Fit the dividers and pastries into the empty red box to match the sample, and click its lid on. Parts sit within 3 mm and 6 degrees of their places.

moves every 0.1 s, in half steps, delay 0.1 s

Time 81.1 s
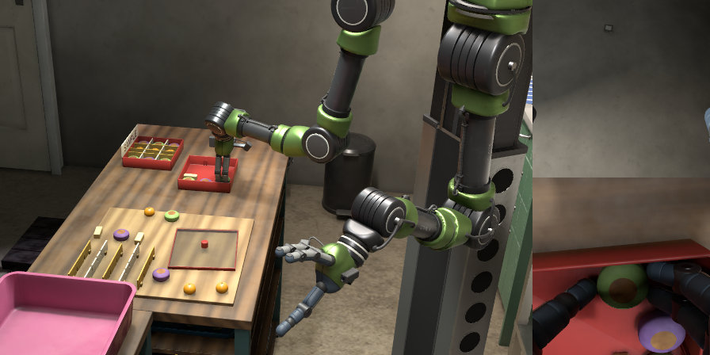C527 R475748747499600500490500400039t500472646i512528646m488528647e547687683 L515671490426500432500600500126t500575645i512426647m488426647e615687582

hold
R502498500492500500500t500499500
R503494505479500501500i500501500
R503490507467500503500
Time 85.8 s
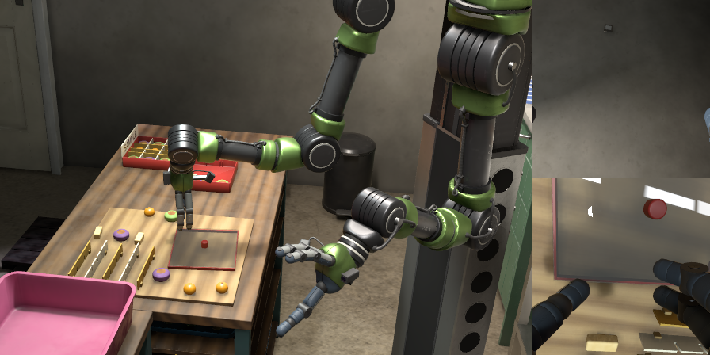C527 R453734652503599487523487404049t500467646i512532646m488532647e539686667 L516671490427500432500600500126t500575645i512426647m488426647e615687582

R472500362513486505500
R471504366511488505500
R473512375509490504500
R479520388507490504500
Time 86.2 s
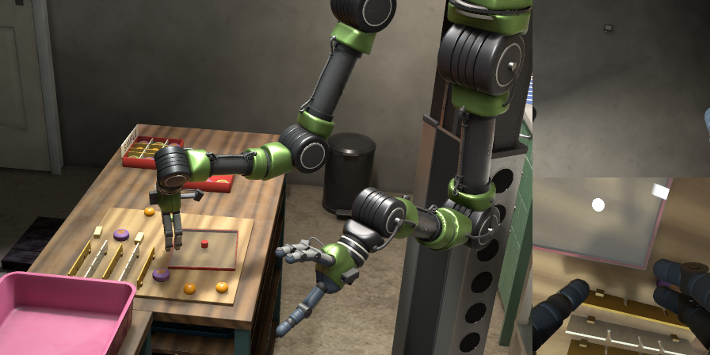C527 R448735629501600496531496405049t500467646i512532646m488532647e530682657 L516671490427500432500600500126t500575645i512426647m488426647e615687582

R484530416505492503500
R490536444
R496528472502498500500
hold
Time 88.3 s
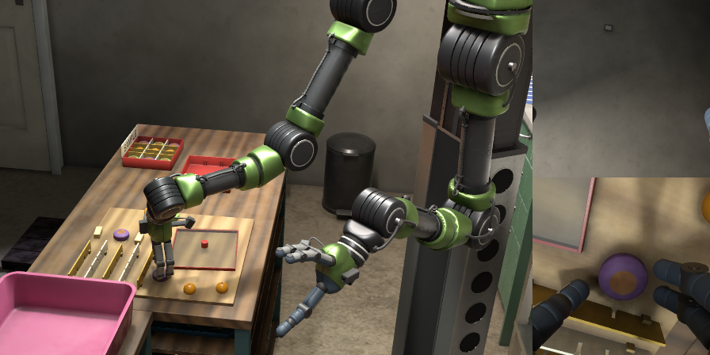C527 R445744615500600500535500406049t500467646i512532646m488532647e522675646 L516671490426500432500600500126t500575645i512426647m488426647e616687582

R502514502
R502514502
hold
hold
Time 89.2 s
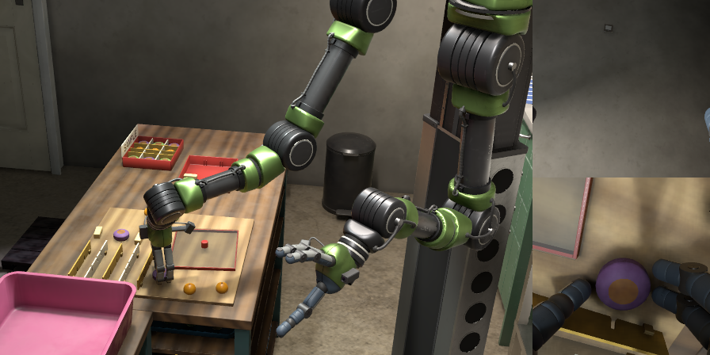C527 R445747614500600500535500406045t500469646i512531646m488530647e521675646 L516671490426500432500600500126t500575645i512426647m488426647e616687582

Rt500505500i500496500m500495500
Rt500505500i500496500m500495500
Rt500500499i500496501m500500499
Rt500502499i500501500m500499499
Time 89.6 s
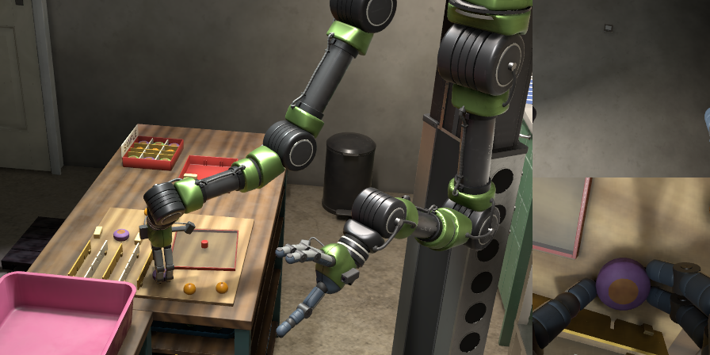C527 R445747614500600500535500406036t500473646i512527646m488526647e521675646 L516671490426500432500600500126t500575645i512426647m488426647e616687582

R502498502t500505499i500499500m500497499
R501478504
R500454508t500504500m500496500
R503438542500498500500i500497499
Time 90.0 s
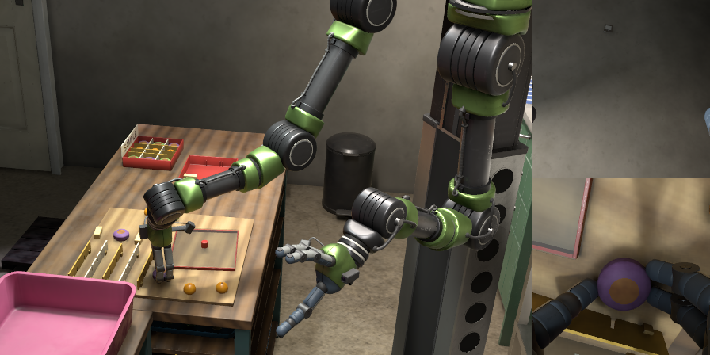C527 R445747615500600500535500406035t500475645i512527647m488526646e521675646 L516671490426500432500600500126t500575645i512426647m488426647e616687582

R505440583500496500500t500502499
R508456625500494500500
R511472650500492500500
R512486663500492500500
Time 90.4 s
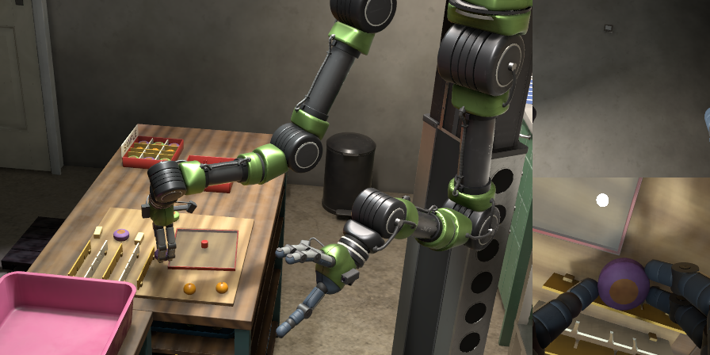C527 R445738623500600500536500407034t500475645i512526646m488526647e527680653 L516671490426500432499600500126t500575645i512426647m488426647e616687582

R511494665500490500500
R511498665502490500500
R512500663502490500500
R511500665502488500500
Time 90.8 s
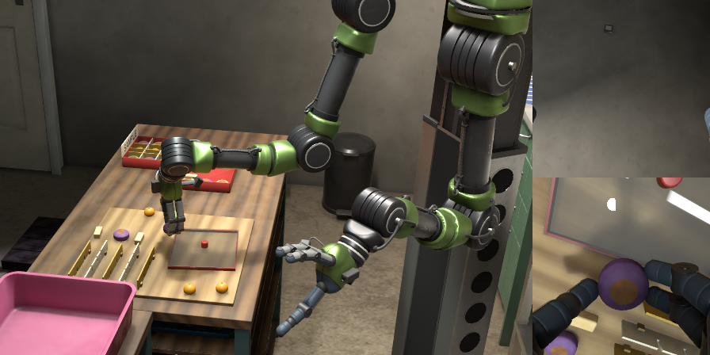C527 R447735654500600499542499409034t500475645i512526646m488525647e536685665 L516671490426499432499600500126t500575645i512426647m488426647e616687582

R511498665502488502500
R511498665502488502500
R511498665502488502500
R511500665502488500500
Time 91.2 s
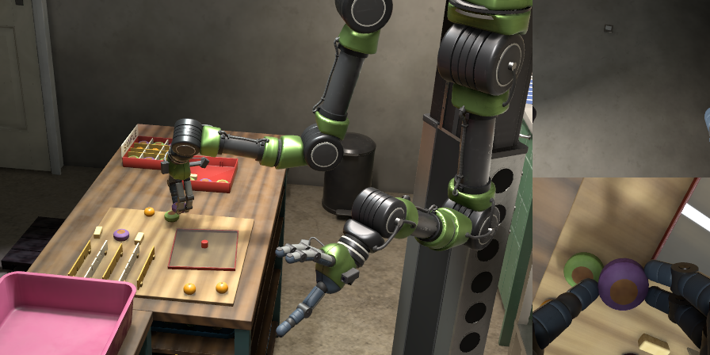C527 R449735682500600499548499412034t500475645i512526646m488525647e543687672 L516671490426500432500600500126t500575645i512426647m488426647e615687582

R511500665502488500500
R511498665502488500500
R511498665502488502500
R511498665502490502500
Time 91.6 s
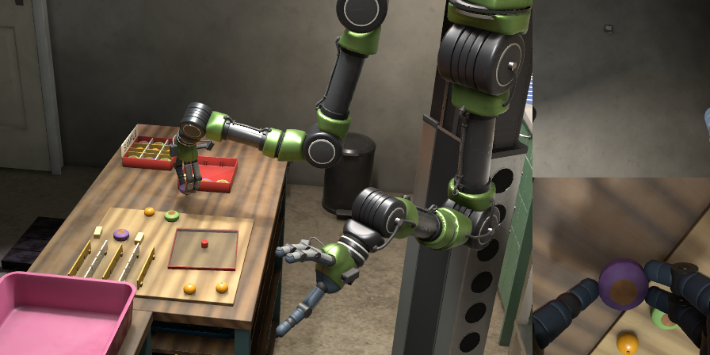C527 R451736710500600499555499416033t500475645i512526646m488525647e544687677 L516671490426500432500600500126t500575645i512426647m488426647e615687582

R512498663502490500500
R512498663502490500500
R512498661502490500500
R511500648
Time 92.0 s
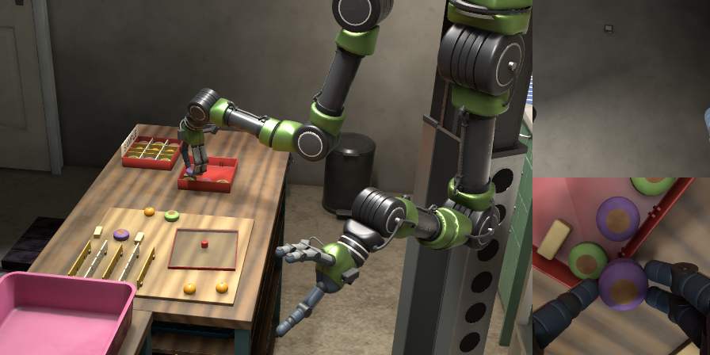C527 R453736738500600499560499420033t500475645i512526646m488525647e540685684 L516671490426500432500600500126t500575645i512426647m488426647e615687582

R511504632502494502500
R509510605
R507514577
R506512546502498500500
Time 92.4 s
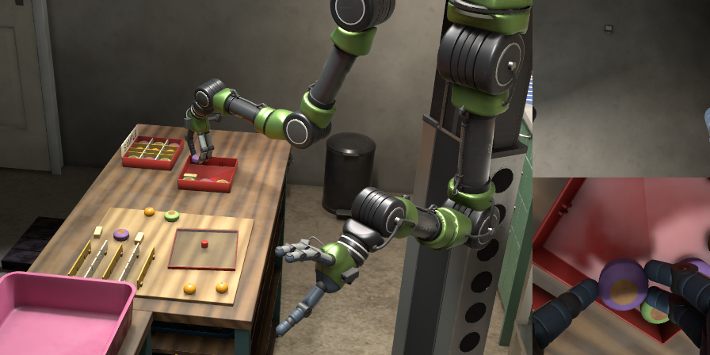C527 R455737762500600499563499422033t500475645i512526646m488525647e534682695 L515671491426499432500600500126t500575645i512426647m488426647e615687582

hold
R503500507
hold
hold
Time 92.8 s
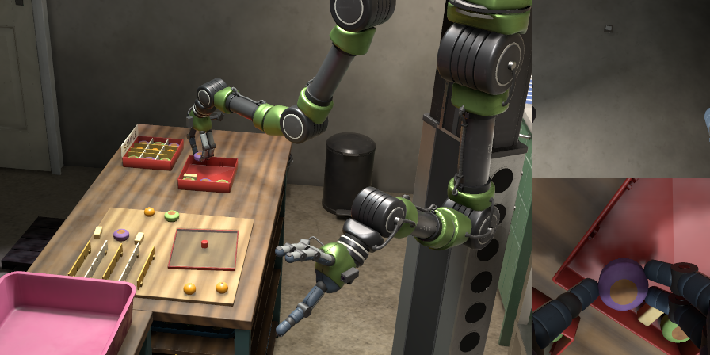C527 R455739768500600500564500423033t500475645i512526646m488525647e532680698 L515671490426500432500600500126t500575645i512426647m488426647e615687582

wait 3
R503498497
R503496495
hold
hold
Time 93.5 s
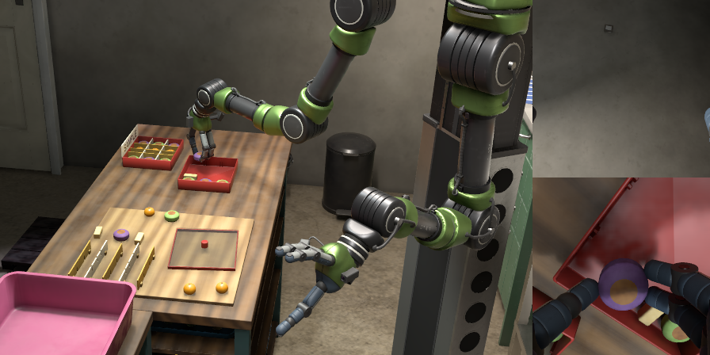C527 R455739767500600500564500423033t500475645i512526646m488525647e532681698 L515671490426500432500600500126t500575645i512426647m488426647e615687582

hold
R502510500
R502522500
R504532501
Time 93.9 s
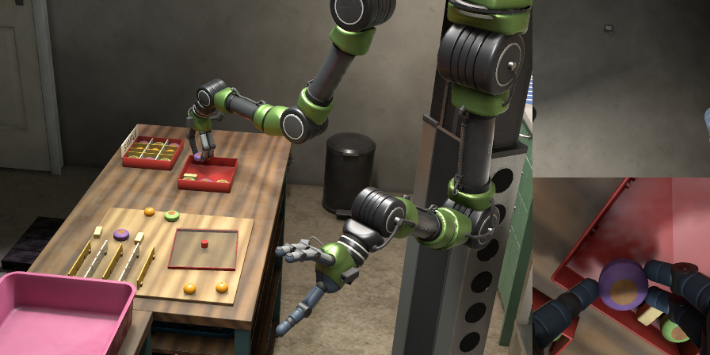C527 R455739767500600500564500423033t500475645i512526646m488525647e532681698 L515671490426500432500600500126t500575645i512426647m488426647e615687582

R504536501
R504534501
R502530500
R502520498
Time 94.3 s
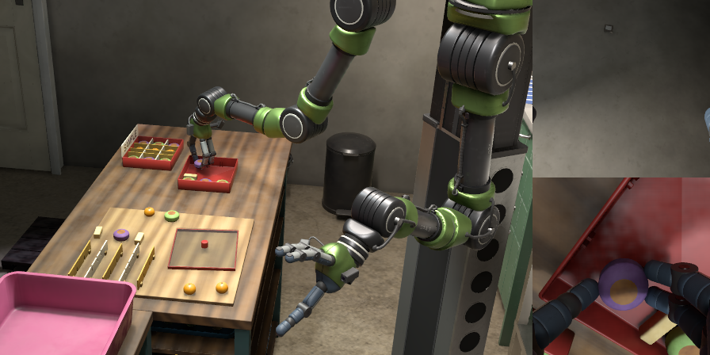C527 R455746767500600499564500423033t500475645i512525646m488525647e532680698 L515671490426500432500600500126t500575645i512426647m488426647e615687582

R502512498
R502504498
hold
hold
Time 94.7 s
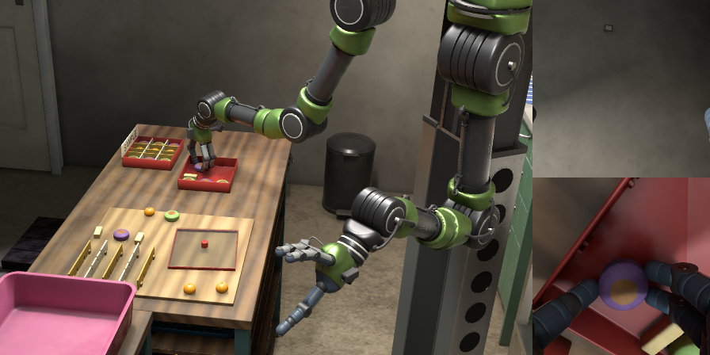C527 R455748767500600500564500423033t500475645i512525646m488525647e532680698 L515671490426500432500600500126t500575645i512426647m488426647e615687582

hold
Rt500501500i500499500m500498500
Rt500501500i500499500m500499500
Rt500498500i500502500m500502500
Rt500497500i500503500m500503500
Rt500497500i500504500m500504500
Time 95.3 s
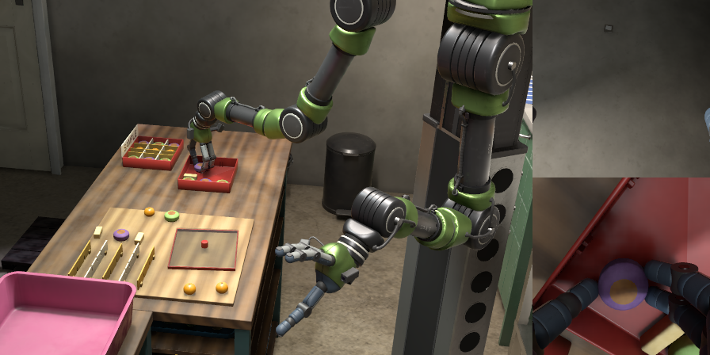C527 R455748767500600500564500423034t500474645i512526646m488525647e532680698 L515671490426500432500600500126t500575645i512426647m488426647e615687582

Rt500497500i500502500m500504500
Rm500502500
hold
R502498498505500505500t500499500
R503494497517500514500i500501500
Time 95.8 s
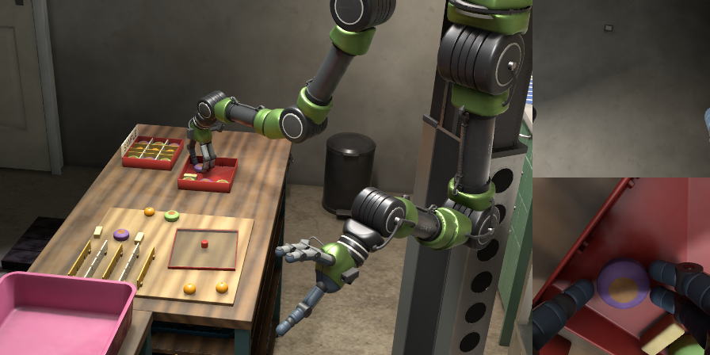C527 R455748767500600500564500423042t500470645i512529646m488529647e532680698 L515671490426500432500600500126t500575645i512426647m488426647e615687582

R506490493526500522500
R508488492531500526500
R507486495533500528500
R502488500533500528500
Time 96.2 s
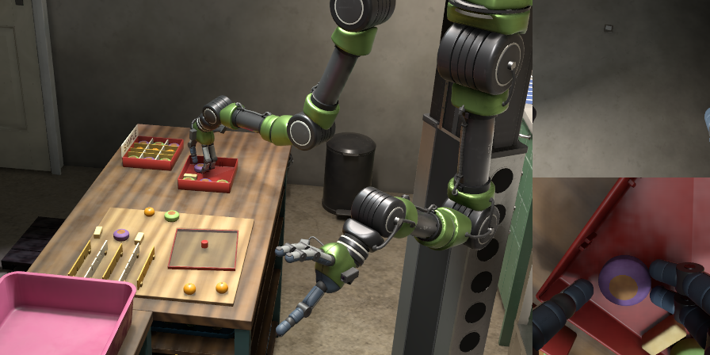C527 R456747767490599512563516424043t500470645i512530646m488529647e538684692 L515671490427500432500600500126t500575645i512426647m488426647e615687582

R497488505533500528500
R494490509533500528500
R489492512528500523500
R489496514
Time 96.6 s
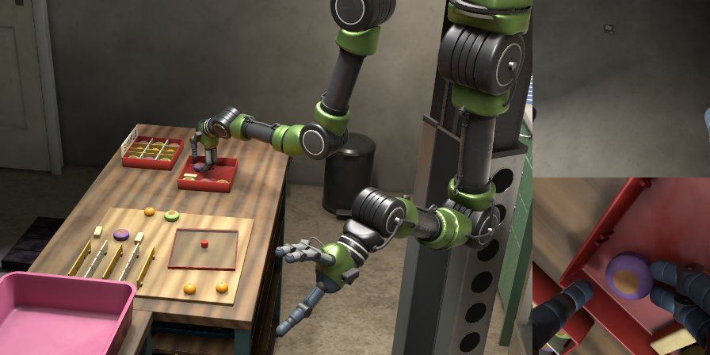C527 R455745768475592531558540429043t500470645i512530646m488529647e546686686 L515671490427500432500600500126t500575645i512426647m488426647e615687582

R487496513
R491498512
R496498509
hold
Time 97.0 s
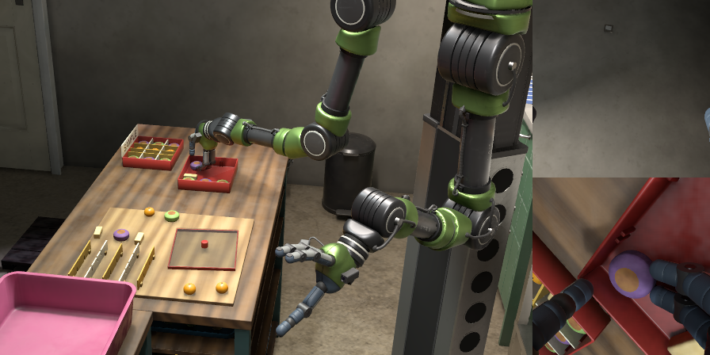C527 R452745771470588537556548432043t500470645i512530646m488529647e546686686 L515671490426500432500600500126t500575645i512426647m488426647e615687582

hold
hold
R503474497
R501452488500498500500
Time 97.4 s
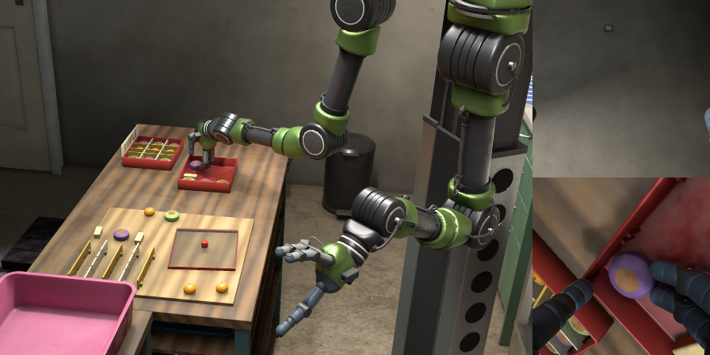C527 R452745771470588537556548432043t500470645i512530646m488529647e545686686 L515671490426500432500600500126t500575645i512426647m488426647e615687582

R484440455498494498500
R464446418495488495500
R444462385492482492500
R435478364488478491500
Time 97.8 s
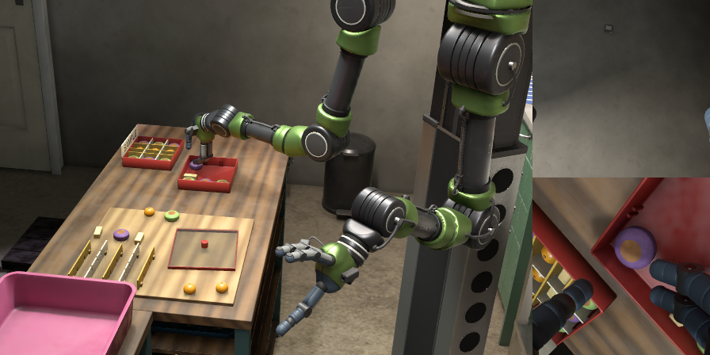C527 R449737765470588535558547434043t500470645i512530646m488529647e547687684 L516671490427499432500600500126t500575645i512426647m488426647e615687582

R430490357486474489500
R429496354487470487500
R427496354485468484500
R427498354486466482500
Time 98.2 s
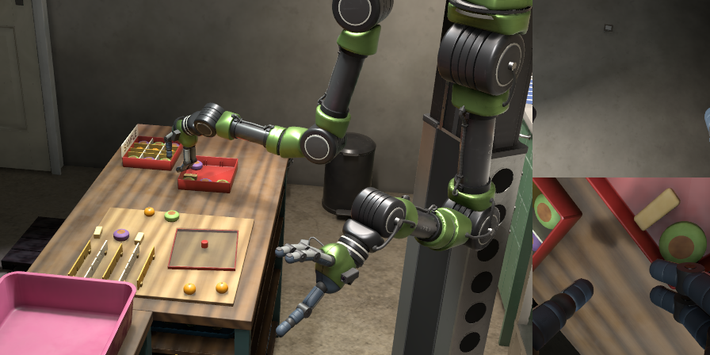C527 R437734742471592525570538440043t500470645i512530646m488529647e544687681 L515671490427500432500600500126t500575645i512426647m488426647e615687582

R425496353486464480500
R427498354488464481500
R427498354488464481500
R427498354488464479500
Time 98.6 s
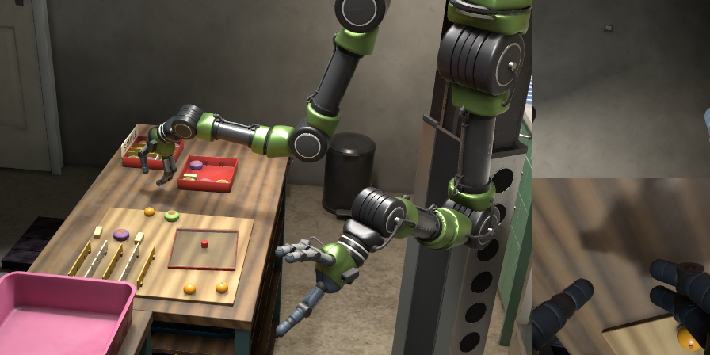C527 R424734716478597513585525453043t500470645i512530646m488529647e535685680 L516671490427500432500600500126t500575645i512426647m488426647e615687582

R425496353490464479500
R425496353492466480500
R427498354494470482500
R430502359493472484500
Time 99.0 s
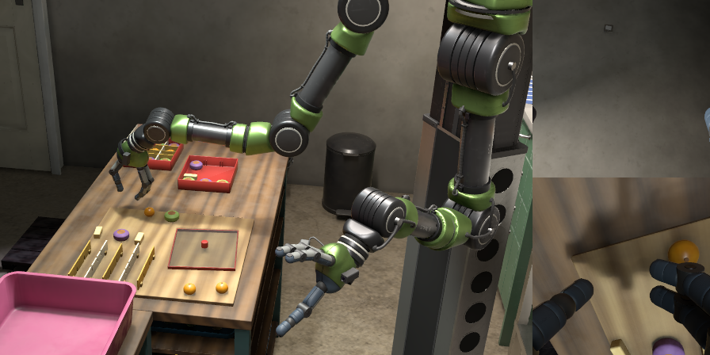C527 R411735691489599504595512471043t500470645i512530646m488529647e520679677 L515671490427500432500600500126t500575645i512426647m488426647e615687582

R437512371495478487500
R447522389496482489500
R463534420497486493500
R477538449497490495500
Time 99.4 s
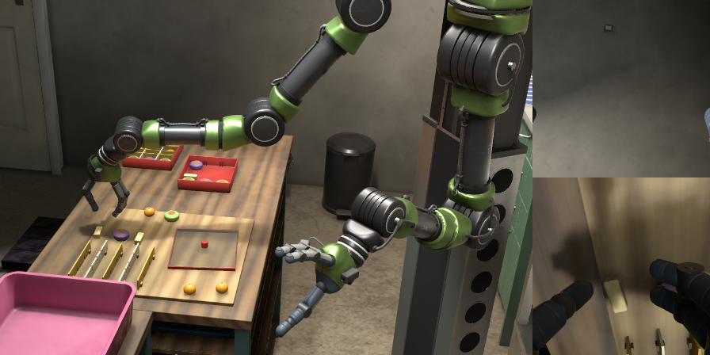C527 R400736671497600501599503484043t500470645i512530646m488529647e504669670 L515671490427500432500600500126t500575645i512426647m488426647e616687582

R491528475
hold
R500502498
R502500500
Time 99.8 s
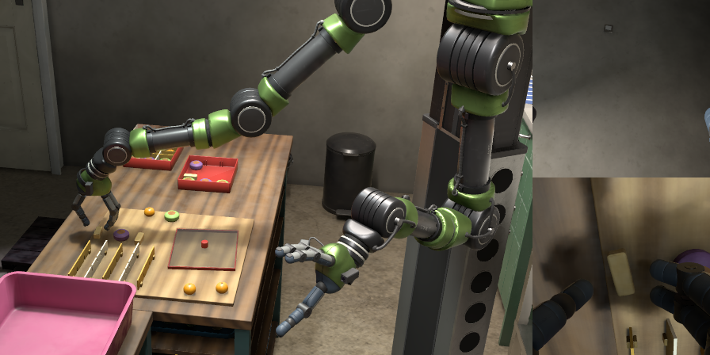C527 R396742662500600500599500489043t500470645i512530646m488529647e497663668 L515671490426500432500600500126t500575645i512426647m488426647e616687582

hold
hold
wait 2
R503498503
hold
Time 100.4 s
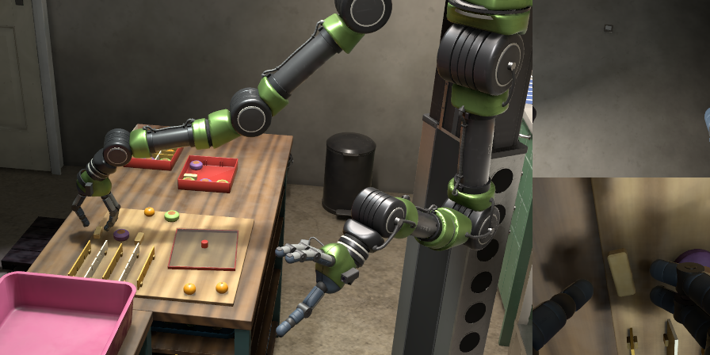C527 R396742662500600499599500489043t500470645i512530646m488529647e497663668 L516671490426500432500600500126t500575645i512426647m488426647e616687582

hold
hold
Rt500504500i500496500m500495499
Rm500494499
Rt500504500i500496500
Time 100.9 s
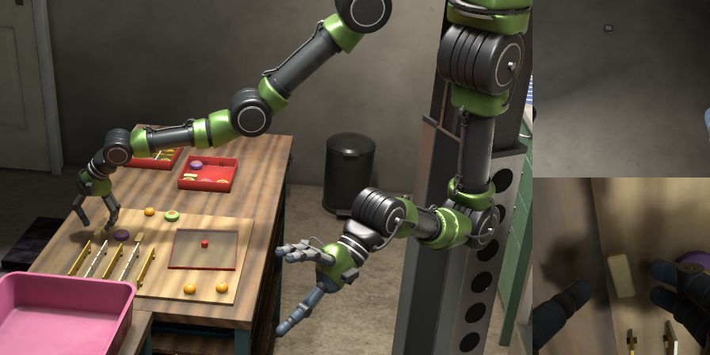C527 R396742662500600499599500489042t500470645i512529646m488529647e497663668 L516671490426500432500600500126t500575645i512426647m488426647e616687582

Rt500504500i500496500m500496500
Ri500496500
Rt500507498i500495499m500495499
Rt500501500i500498500m500499500
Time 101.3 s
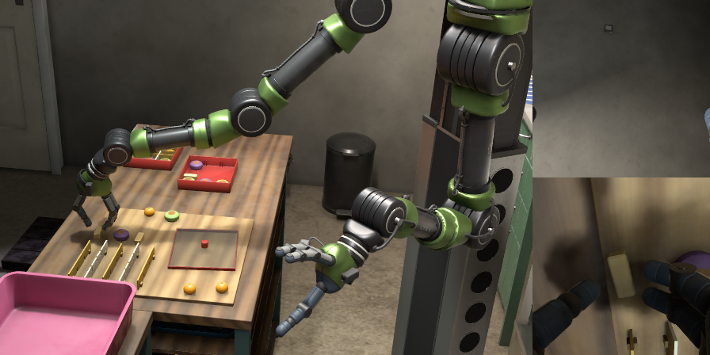C527 R396742662500600499599500489032t500475645i512525646m488523646e497663668 L516671490426500432500600500126t500575645i512426647m488426647e616687582

Rt500508498i500495499m500494499
Rt500498501i500501501m500501501
R504502499i500501501
R504506499
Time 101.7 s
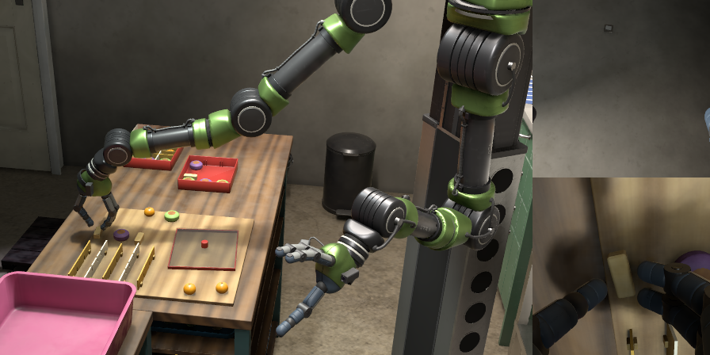C527 R396742662500600499599500489022t500481644i512520646m488519646e497663668 L516671490426500432500600500126t500575645i512426647m488426647e616687582

R504510499
R502512498502502500500
R502512498
R502512498
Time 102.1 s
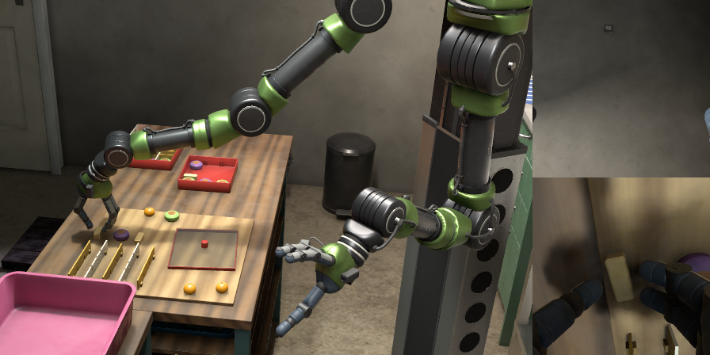C527 R396744662500600500599500489028t500477645i512522647m488521647e496662668 L516671490426500432500600500126t500575645i512426647m488426647e616687582

R502512500500500500500
R502512500
hold
hold
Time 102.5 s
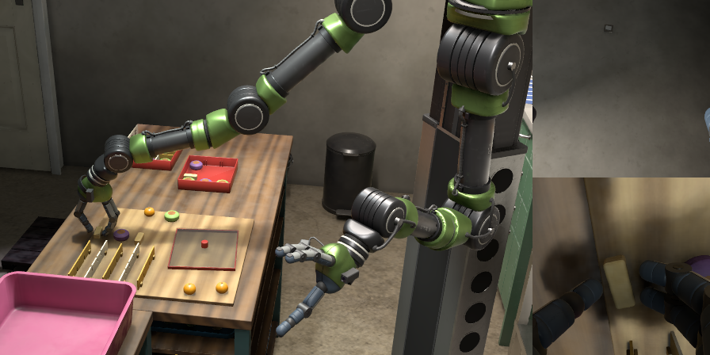C527 R396747662500600500599500488028t500477645i512522647m488522647e495661667 L516671490426500432500600500126t500575645i512426647m488426647e616687582

hold
Rt500501500i500498500m500498500
Rt500504500i500495500m500495500
Ri500495500m500495500
Rt500504500i500495500m500495500
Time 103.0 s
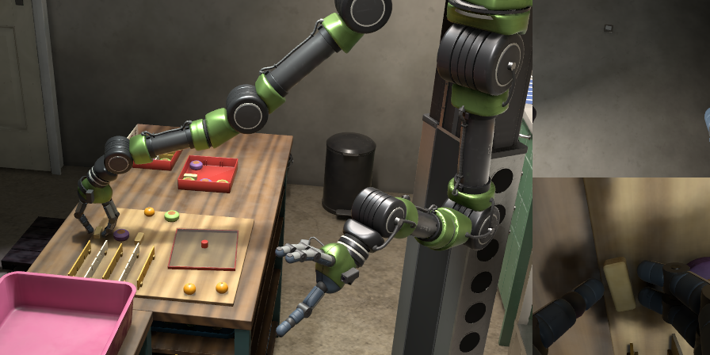C527 R396747662500600500599500488023t500479645i512519647m488519647e495661667 L516671490426500432500600500126t500575645i512426647m488426647e616687582

Rt500504500i500495500m500495500
Rt500504500i500495500m500495500
Rt500504500i500495500m500494500
Rt500501500i500499500m500499500
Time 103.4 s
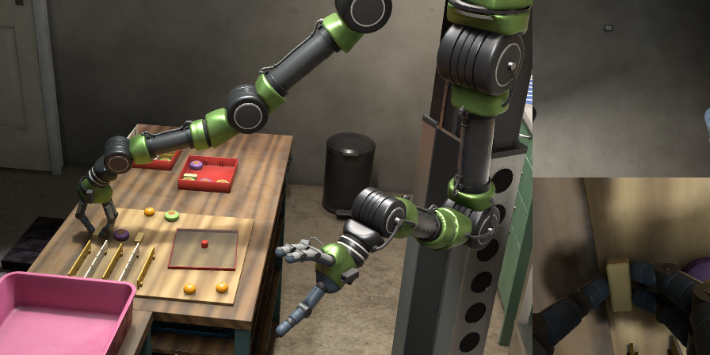C527 R396747662500600500599500488014t500483646i512514647m488514647e495661667 L516671490426500432500600500126t500575645i512426647m488426647e616687582

Rt500503499i500498499m500497499
R504482501
R505456505500502500500t500505499i500496499m500496499
R523440526500510500500t500504499
R550436559500522500500
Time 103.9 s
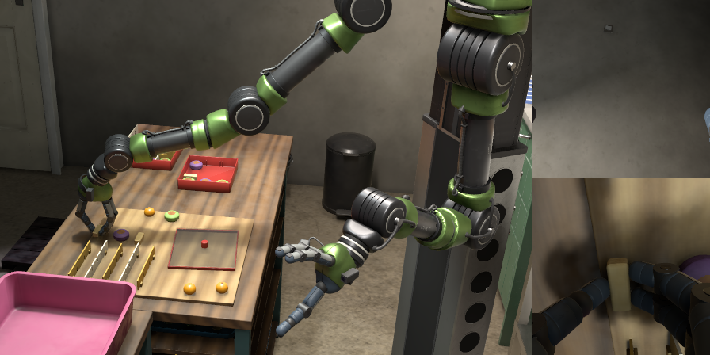C527 R396745662500600500599500488013t500484645i512514647m488513647e496662667 L515671490426500432500600500126t500575645i512426647m488426647e616687582

R578452588500534500500
R596470608500544500500
R604486620500552500500
R607494625500558498500
